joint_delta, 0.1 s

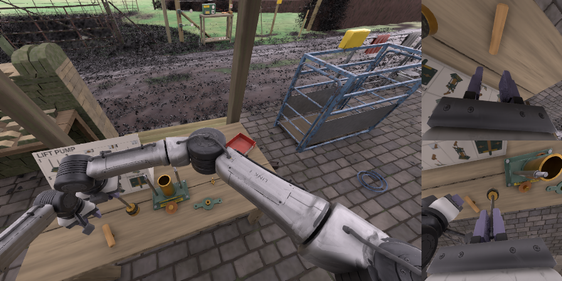R joints 86 2 -88 67 77 -90 -91, 599 60 1022, 13 -6 -99, -40 -92 0, 10. L joints 85 21 -112 59 99 -67 38, 657 188 884, 0 0 -100, -2 100 0, 34. Torso joints 368. Base. Camera 219 -53 1516, 50 -45 -74, -66 -75 0

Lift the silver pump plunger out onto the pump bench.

R467465487424476536466490 L500499500499500500500500 B500500500
